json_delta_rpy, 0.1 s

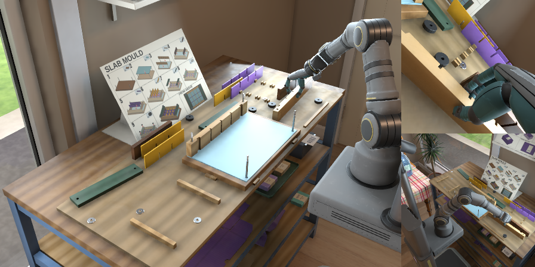R 457 -289 53, 0 0 -100, 100 6 0, 15, tips 13 24 105, 18 52 106, 4 53 105. Base. Camera -132 1124 879, 49 -67 -56, -81 -59 -1

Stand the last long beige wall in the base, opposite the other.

{"arm": {"grip": 0.01}}
